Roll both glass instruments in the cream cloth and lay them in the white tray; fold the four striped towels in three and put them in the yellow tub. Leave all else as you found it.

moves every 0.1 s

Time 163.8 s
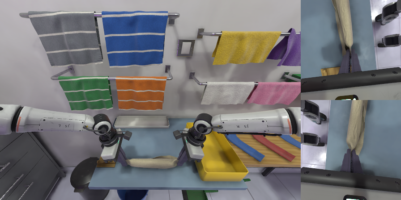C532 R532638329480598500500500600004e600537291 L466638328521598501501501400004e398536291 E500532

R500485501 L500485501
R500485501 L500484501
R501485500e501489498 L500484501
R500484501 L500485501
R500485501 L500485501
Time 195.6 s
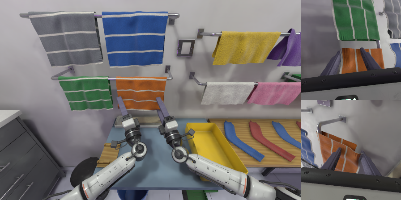C532 R506582379469465588500593537057e587595275 L457581378458467584500407463057e430604270 E500532

R500501499 L500502499
R500503498500500500490 L500503498500500500486
R500504498500500500490 L500503498
R500503499500500500490 L500503498500500500487
R500503499500500500490 L500503499
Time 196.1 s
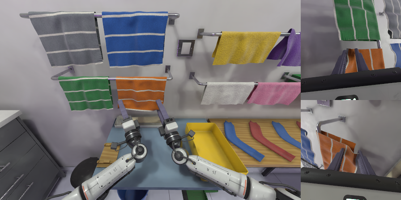C532 R506583378469465588500593537046e587595275 L457583377458467584500407463028e430605270 E500532

R500503498500500500490 L500503499500500500490
R500503498500500500490 L500503498500500500490
R500503498500500500490 L500503498500500500491
R500503498500500500490 L499503498500500500491
R500503498500500500490 L499503498500500500491
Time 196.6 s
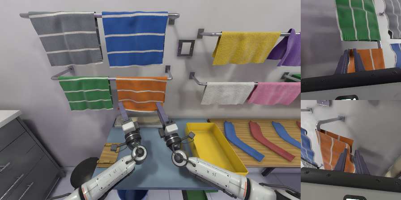C532 R506585377469465588500593537026e587596274 L457584376458467584500407463017e430605269 E500532

R500503499500500500490 L500503498
R500503499500500500490 L500503499500500500495
R500502499500500500490
R500501499500500500492
R500500500500500500493 L500500500
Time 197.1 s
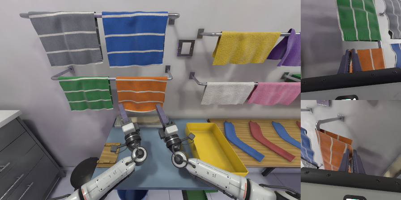C532 R506586377469465588500593537010e587596274 L457585376458467584500407463007e430606268 E500532

R500500500500500500495
R500500500500500500495
R500500500500500500495
hold
hold
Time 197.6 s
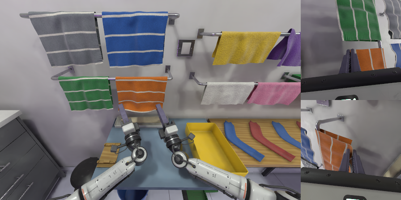C532 R506586377469465588500593537009e587596274 L457585376458467584500407463003e430606268 E500532

hold
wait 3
Le496496505
L501500500e489488514
Le485482521
Le485478523
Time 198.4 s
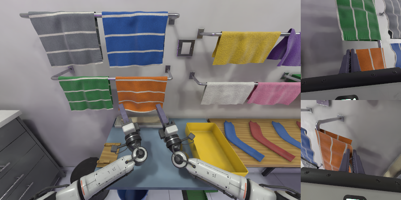C532 R506586377469465588500593537009e587596274 L457585376458466584500407463003e426601274 E500532

Le488476523
L500500500e491475522
Le494475521
Le496474521
Le499473520
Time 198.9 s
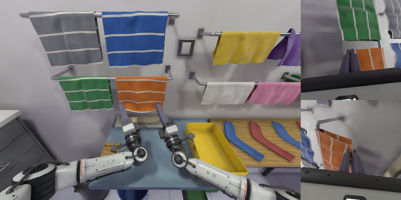C532 R506586377469465588500593537009e587596274 L457585376458466584500407463003e421587286 E500532

L500500500e501472519
Le504472518
L501501500e506473516
Le508473514
Le512472514
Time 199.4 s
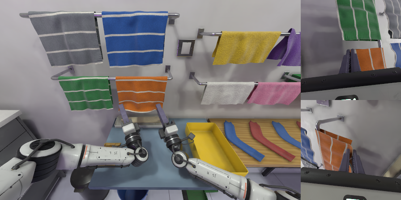C532 R506586377469465588500593537009e587596274 L457585376458466584500407462003e424573295 E500532

Le514471513
Le515473511
L500501500499500500500e516475509
L500501500e518475508
Le519476506
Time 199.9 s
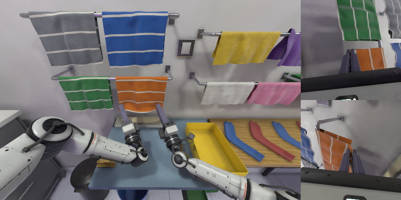C532 R506586377469465588500593537009e587596274 L457585376458466584500407463003e432558301 E500532

Le520478504
R500497498498500501500 L500497498498499499500e514478503
R500493494496500501500 L500493494495500500500e505478503
R501488490493501500500 L500489490493500500500e494474502
R501483487491501500500 L500485487491500500500e488472502
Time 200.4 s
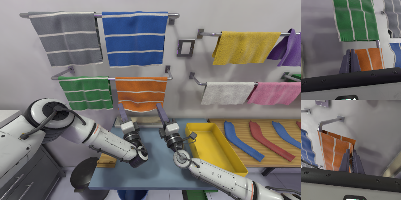C532 R506583374470470590500595531009e589596272 L457582373458472586500405469003e437545302 E500532

R500481484489501500500e508497498 L501482485489501500500e486469500
R501479483489501500500e513491502 L501480485488501501500
R502480482488501501500 L501480485488500501500
R502479482487501501500 L501480485488500500500
R502480482487501500500 L501480486488501500500
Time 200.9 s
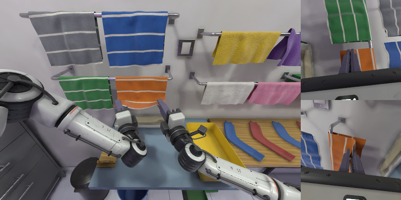C532 R507570364472493596499600507009e595590274 L457571364460494591500400493003e428528301 E500532

R501481482487501500500 L501480487488501501500
R502481482488502501500 L502480488489502501500
R504480482490504502500 L504480488490504502500
R505479481491506501500 L505479489491505502500e486474488
R505479481492506501500 L506479489492506501500e486475486
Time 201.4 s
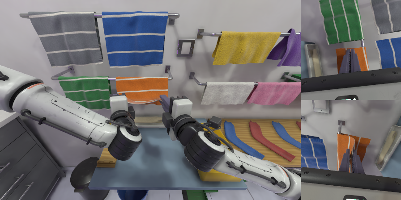C532 R509559353478512597498599487009e593584281 L459560357466512593502401513003e419514295 E500532

R506479482492506502500 L507479490492506501500
R507479482491506502500 L508480490492505502500
R508479481491506501500 L510479490492505502500
R509480481492506501500 L511480490491506502500
R508483484493506501500 L509482492492505501500
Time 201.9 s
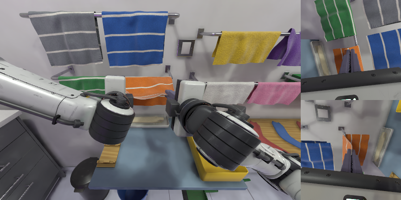C532 R513548343487526596493596473002e581577291 L465548352476526593508404528003e412503288 E500532

R506487487494504501500e490474515 L507486495495504501500
R504488490495503501500e509453516 L506489496496503501500
R505488490495503501500e524425513 L508489496495503501500
R508487488494504501500e526413505 L509486495494504501500
R511485485493505502500e519423498 L510484494494505501500e497493495
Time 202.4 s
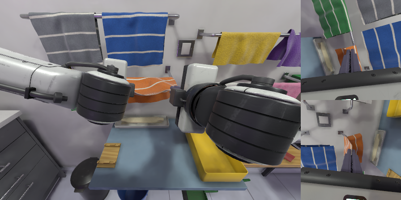C532 R517542336493535593489593464002e587548298 L469542349482535592511408537003e409499283 E500532

R508487486493504502500e509445495 L509486495495504501500e498492491
R506490489494503501500e504464494 L507490497496503501500
R503494494e501481496 L504494498
L501498499499500500500
R500501501499500500500
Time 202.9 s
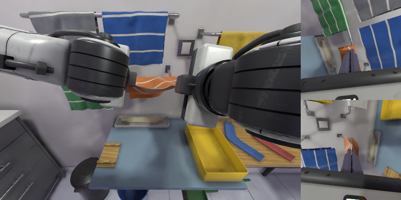C532 R519537333496541591486590459002e590529296 L471537348484539591514410541003e409496281 E500532

hold
R500500500
hold
hold
hold
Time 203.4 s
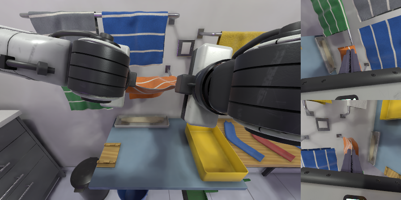C532 R519537333496542591486590458002e590530296 L471537348484539591514410541003e409496281 E500532

hold
hold
hold
hold
hold
B500500498
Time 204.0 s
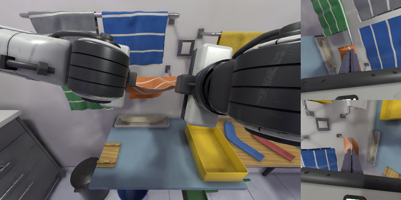C532 R519537333496542591486590458002e589530296 L471537348484539591514410541003e409496281 E500532

B500500490
B500500476
L502500500 B500500461
R502500500 B500500448
B500500439
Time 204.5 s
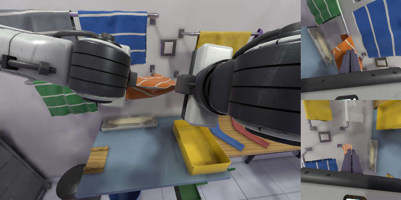C532 R519537333496542591486590458002e588530298 L472537348484539591514410542003e408496279 E500532

R501500499 L501500500 B500500432
R501500499500501500500 L501500500500501500500 B500500429
B500500430
B500500434
B500500442
